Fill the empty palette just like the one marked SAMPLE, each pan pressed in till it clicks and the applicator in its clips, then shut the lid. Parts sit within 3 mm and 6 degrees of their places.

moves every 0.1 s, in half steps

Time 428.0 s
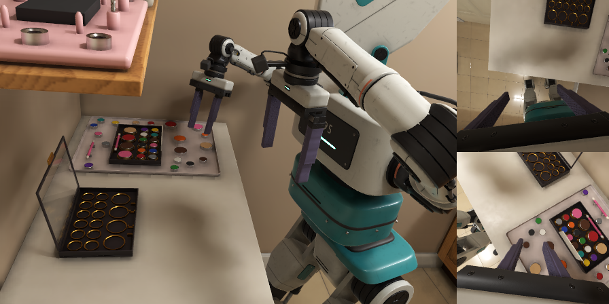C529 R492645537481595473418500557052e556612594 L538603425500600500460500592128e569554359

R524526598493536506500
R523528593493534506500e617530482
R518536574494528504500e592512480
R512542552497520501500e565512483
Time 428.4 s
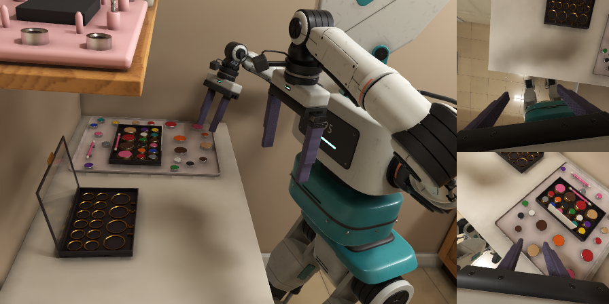C529 R496652555471592474433501574052e580620591 L538603425500600500460500592128e569553359

R507538526e537516487
R503530510502502501500
R500516500
hold
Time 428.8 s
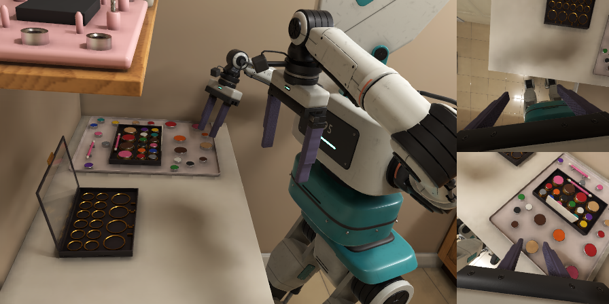C529 R497657557470592475435500576052e585623588 L538603425500600500460500592128e569553359

hold
hold
R497518501
R497536501
R498544499
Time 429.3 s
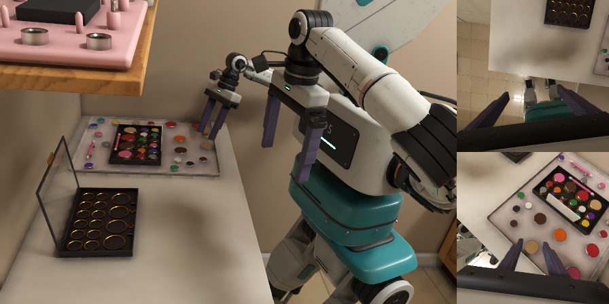C529 R496661557471592475435500576052e586623588 L538603425500600500460500592128e569553359

R498544499e512512492
R498538499e510504496
R500526500e509494499
R502514501e506494500
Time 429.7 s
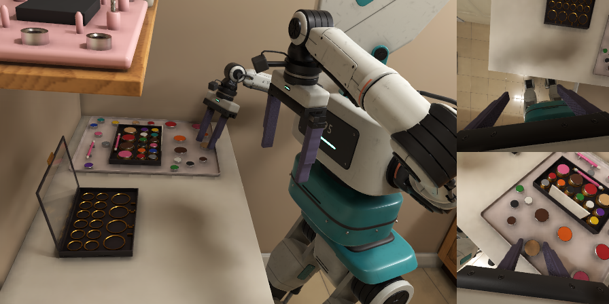C529 R496669557471592475435500576052e588623587 L538603425500600500460500592128e569553359

R500504500
hold
hold
R500500500500500500460
R500500500500500500460
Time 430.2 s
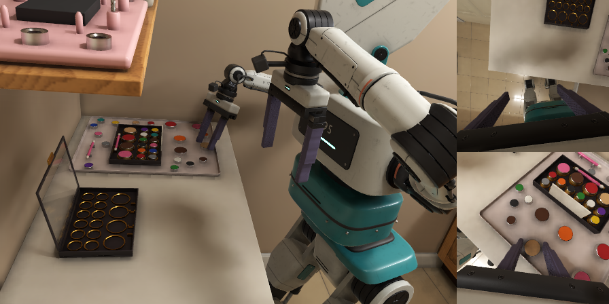C529 R496669557470592475435500576052e588623587 L538603425500600500460500592128e569553359

R500500500500500500460
R500500500500500500460
R500500500500500500490
R500500500500500500490
R500488500500500500490
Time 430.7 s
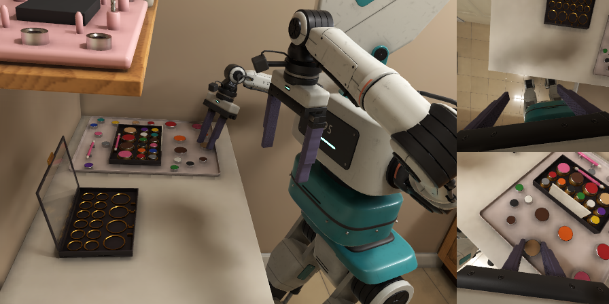C529 R496669557470592475435500576042e588623587 L538603425500600500460500592128e569553359

R500470500
R489462485500504500500
R468468457500508500500e450490519
R450476435500512500500e424488524
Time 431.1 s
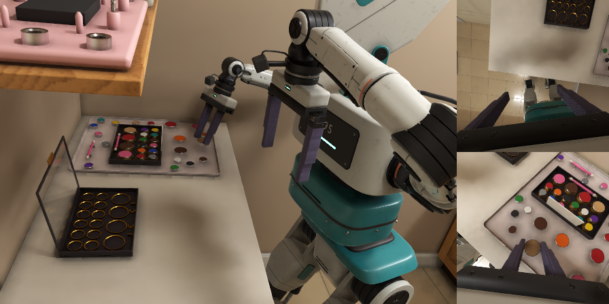C529 R492662551470592476438500579042e583621590 L538603425500600500460500592128e569553359

R442482423500516500500e404476524
R441486416500518500500e392464522
R440488414499518502500e385460513
R440490414497518501500
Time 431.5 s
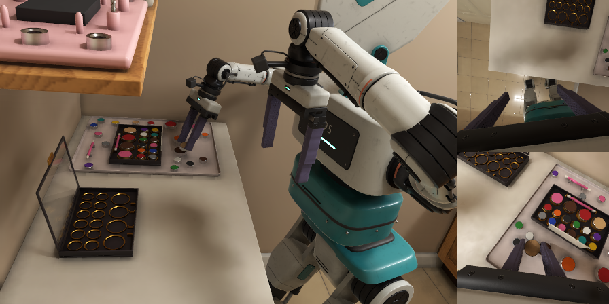C529 R479659533467592481449500586042e559613594 L538603425500600500460500592128e569553359

R442492413497520501500
R445492410499520502500
R445494410499520502500
R448494408497520501500
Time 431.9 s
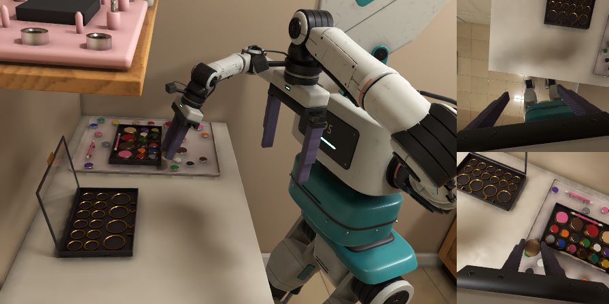C529 R466658513464592486463500593042e531599589 L538603425500600500460500592128e569553359

R451494407497520501500
R453494406499522502500e395432418
R456494405499522502500
R458494404499522502500
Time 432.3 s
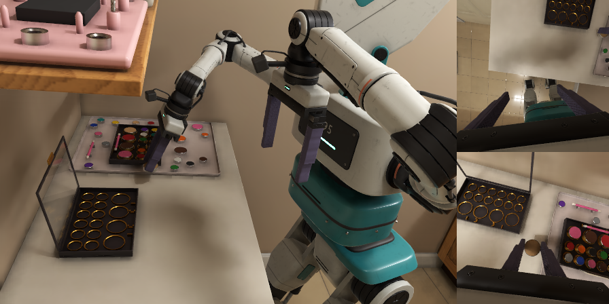C529 R456657493462592492478500598042e507584572 L538603425500600500460500592128e569553359

R463498404497522501500
R465498402497524501500
R470498402500524500500
R475498400500524500500e458482378
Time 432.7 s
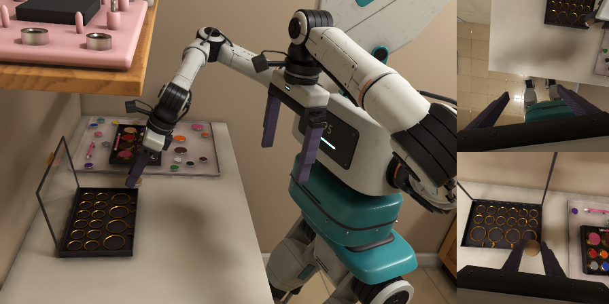C529 R449657471462592499496499600042e493578547 L538603425500600500460500592128e569553359

R480500398499524502500
R485502397499526502500
R489504399497526501500
R495506399497526501500
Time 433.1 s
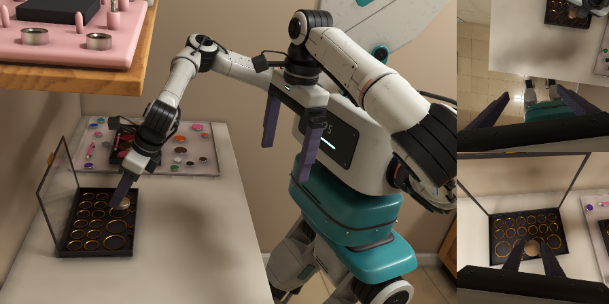C529 R446657449462592506516500599042e488578519 L538603425500600500460500592128e569553359

R502508397499526502500
R506512408499524502500
R508518426499518502500
R506524453499512502500
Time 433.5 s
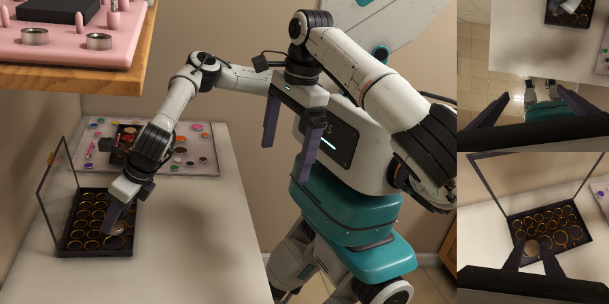C529 R448661431464592513532499595042e490583495 L538603425500600500460500592128e569553359

R502526479
R499520497
R499510502
hold
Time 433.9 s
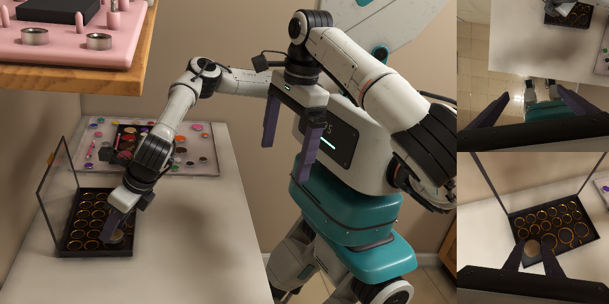C529 R448664430463592513533500594042e491586492 L538603425500600500460500592128e569553359

hold
hold
R500508500
R501516498
R501518498
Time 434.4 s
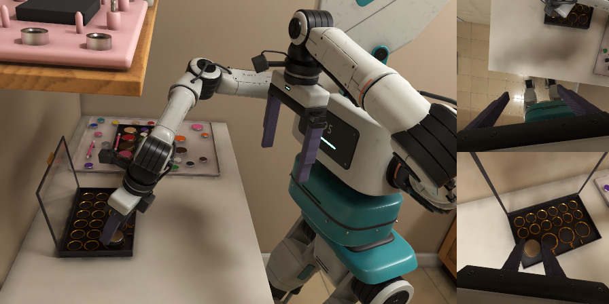C529 R448666429463592513533500594042e491587491 L538603425500600500460500592128e569553359

R501514498
R500516500
R500518500
hold
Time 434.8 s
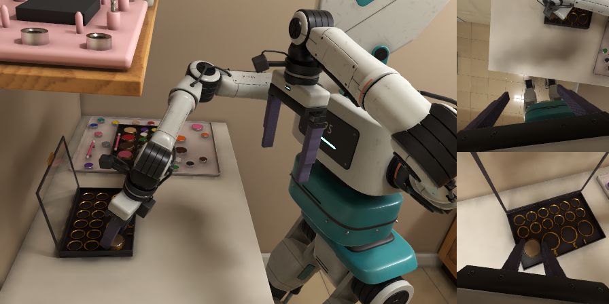C529 R448668429463592513533500594042e491588491 L538603425500600500460500592128e569553359

hold
R500508500
R500502500
hold
hold
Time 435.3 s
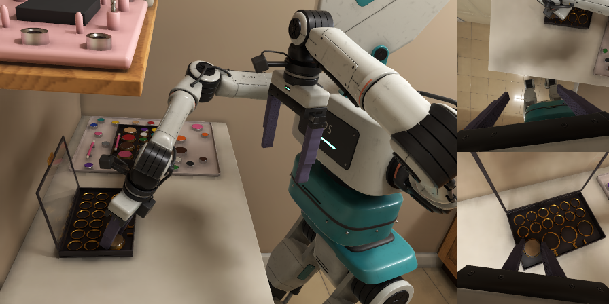C529 R448668429463592513533500594042e491588491 L538603425500600500460500592128e569554359

hold
R500502500500500500514
R500502500500500500506
hold
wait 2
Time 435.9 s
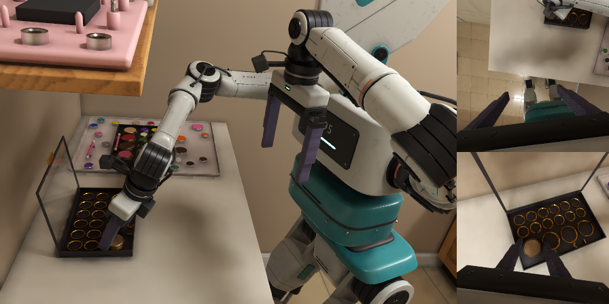C529 R448669429463592513533500594055e491588491 L538603425500600500460500592128e569553359

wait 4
R500504500
R500506500
hold
hold
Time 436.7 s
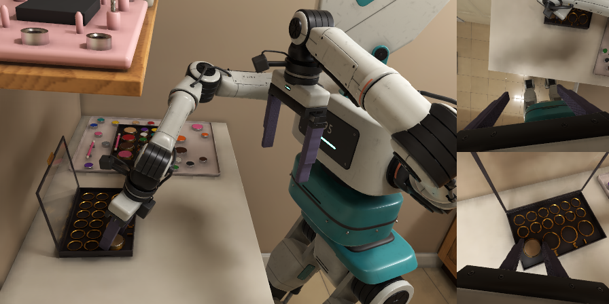C529 R448669429463592513533500594048e491588491 L538603425500600500460500592128e569553359

R500482500500500500505
R500460504
R500444526498504499500e495460528
R503446553500508500500
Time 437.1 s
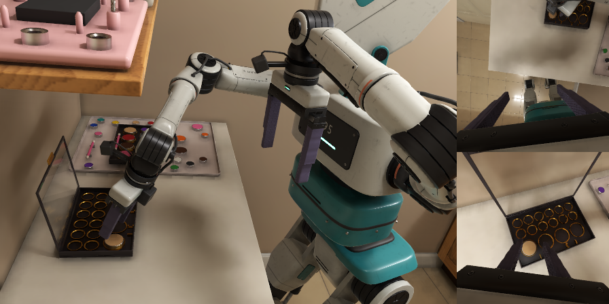C529 R448660433463592513535501594053e490583494 L538603425500600500460500592128e569554359

R505460579501510498500
R506476599501512498500
R507484608500514500500
R508490611500514500500
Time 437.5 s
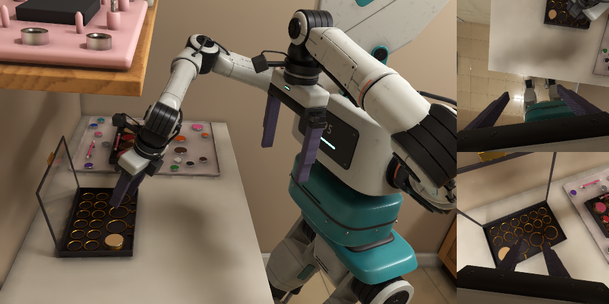C529 R450655454464592516543501590053e488577513 L538603425500600500460500592128e569554359

R508494611501514498500
R508496611503514499500
R510496611503514499500e515490592
R510496611501514498500e521494592
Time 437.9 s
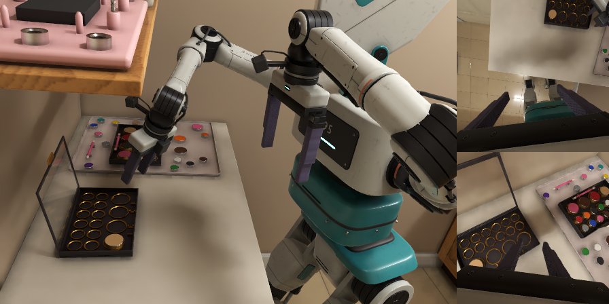C529 R452654478466592519552501586053e490575534 L538603425500600500460500592128e569553359

R508496611501514498500e526502592
R508498611503514499500e529510589
R509498609503514499500e534512587
R509498609503514499500e542514585
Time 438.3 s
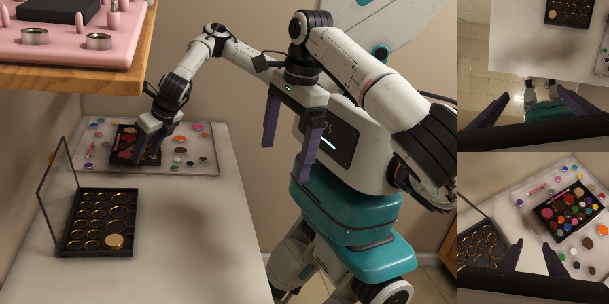C529 R454653502469592523560501580053e497576554 L538603425500600500460500592128e569553359

R509498609501514498500
R508498611501514498500
R509498609502514501500
R509498609502514501500
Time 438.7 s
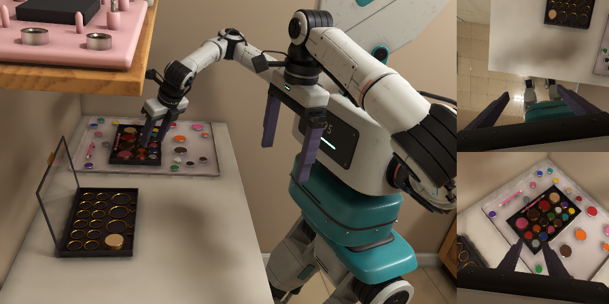C529 R456653526471592526568501573053e509583573 L538603425500600500460500592128e569554359

R509498609503514499500
R509498609503514499500
R509498609502514501500
R510498611500514500500
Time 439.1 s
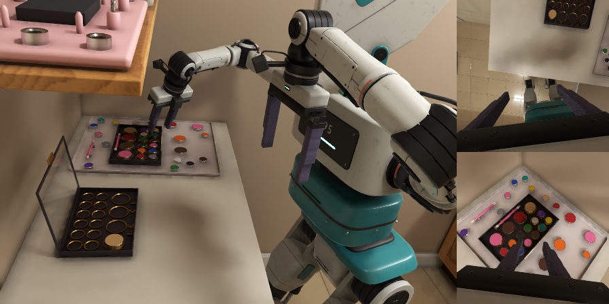C529 R458652550474592529575501566053e523593585 L538603425500600500460500592128e569554359

R508500611500512500500
R509502609502514501500
R509502609502514501500e553542519
R509504609503514499500e548540515
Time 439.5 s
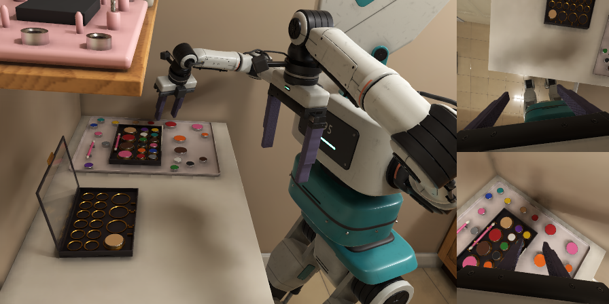C529 R460652574477592531581501558053e537603592 L538603425500600500460500592128e569554359

R509510607503514499500e543534511
R507516602502512501500e536530506
R506530578502510501500
R504542549502506501500
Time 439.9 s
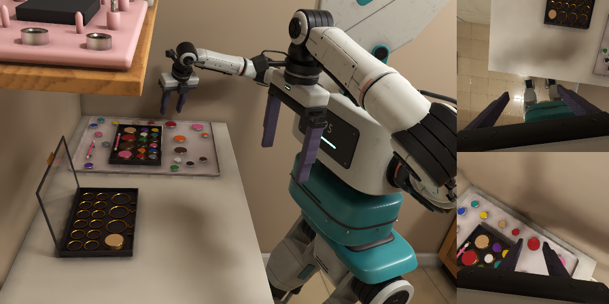C529 R462658593480592533586500551053e545610593 L538603425500600500460500592128e569553359

R501540524
R500530506
hold
R501504498
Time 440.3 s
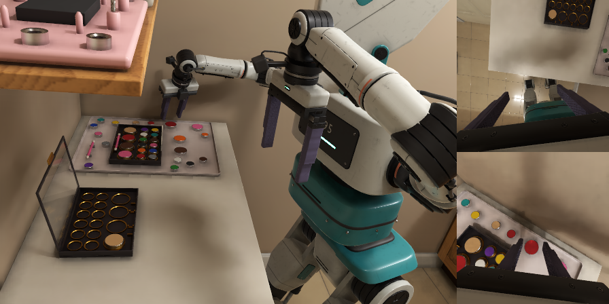C529 R462663595480592533586500551053e547610593 L538603425500600500460500592128e569553359

hold
hold
R498516499
R496530499
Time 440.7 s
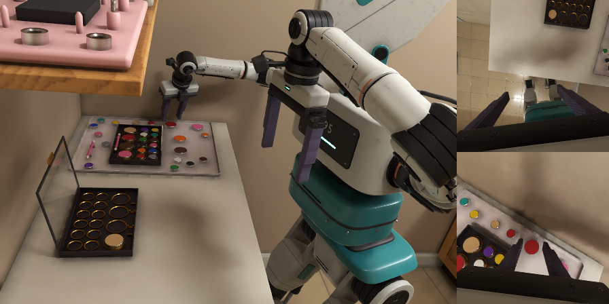C529 R462665595480592533586500551053e547610593 L538603425500600500460500592128e569553359

R496532499
R498524499
R500512500
hold
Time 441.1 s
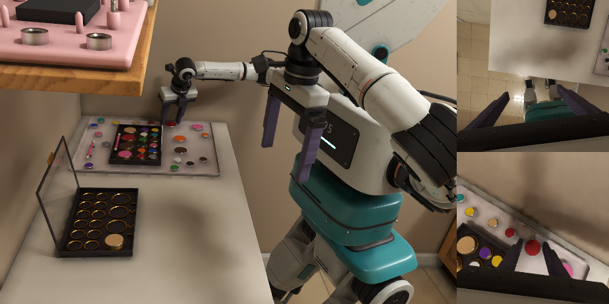C529 R461669595480592534586500551053e547610593 L538603425500600500460500592128e569553359

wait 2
R500500500500500500460
R500500500500500500460
R500500500500500500460
hold
R500500500500500500490
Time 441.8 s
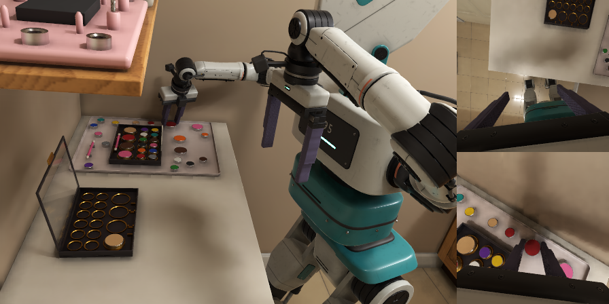C529 R461669595480592533586500551042e547610593 L538603425500600500460500592128e569553359

R500500500500500500490
R500490500500500500490e498504499
R500472500e496506499
R498450488e490498498
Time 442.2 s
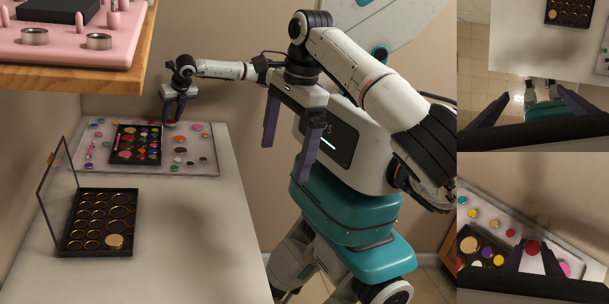C529 R461665595480592533586500551042e547611593 L538603425500600500460500592128e569554359

R497432471500496500500e482490497
R493428446500492500500e472482495
R492436422500488500500e464472494
R491448404501486498500e454466491
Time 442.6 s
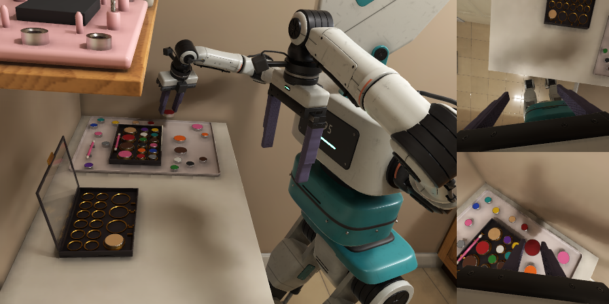C529 R460651581477592532582500557042e542607593 L538603425500600500460500592128e569553359

R490458395501486498500
R489464392498484499500
R489472392498484499500
R488476390498484499500
